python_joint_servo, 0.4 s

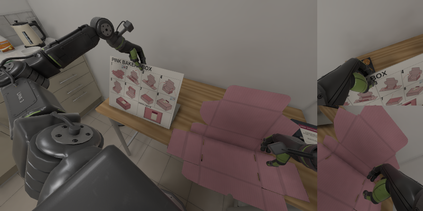R joints 42 34 -34 126 39 -103 31, 445 -149 1000, -1 -8 -100, 94 33 -3, 35, tips 15 22 124, 23 72 125, 6 71 125, -10 41 66, -22 39 60. L joints 53 91 -37 98 97 -66 30, 453 462 1121, 5 -38 -92, -97 -25 5, 0, tips 15 -38 124, 24 -53 125, 5 -52 124, -10 -41 60, -21 -40 54. Torso joints 454. Base. Head 39 47. Camera 85 53 1423, 53 43 -73, 63 -77 0
right.servo_j([0.730, 0.591, -0.591, 2.204, 0.685, -1.795, 0.544])
right.gripper.move(0.035)
right.move_thumb(0.015, 0.022, 0.124)
right.move_index(0.023, 0.072, 0.125)
right.move_middle(0.006, 0.071, 0.125)
right.move_ring(-0.010, 0.041, 0.066)
right.move_little(-0.022, 0.039, 0.060)
left.servo_j([0.925, 1.590, -0.643, 1.706, 1.696, -1.155, 0.517])
left.gripper.move(0.000)
left.move_thumb(0.015, -0.038, 0.124)
left.move_index(0.024, -0.053, 0.125)
left.move_middle(0.005, -0.052, 0.124)
left.move_ring(-0.010, -0.041, 0.060)
left.move_little(-0.021, -0.040, 0.054)
torso.move(0.454)
base.move(0.000, 0.000, 0.000)
head.move(0.685, 0.820)

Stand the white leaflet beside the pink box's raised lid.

right.servo_j([0.729, 0.593, -0.590, 2.206, 0.686, -1.795, 0.544])
right.gripper.move(0.034)
right.move_thumb(0.015, 0.022, 0.125)
right.move_index(0.023, 0.072, 0.126)
right.move_little(-0.021, 0.039, 0.060)
left.servo_j([1.001, 1.525, -0.563, 1.667, 1.655, -1.312, 0.533])
left.move_thumb(0.017, -0.056, 0.117)
left.move_index(0.022, -0.044, 0.121)
left.move_middle(0.006, -0.043, 0.120)
left.move_ring(-0.010, -0.042, 0.058)
left.move_little(-0.021, -0.041, 0.053)
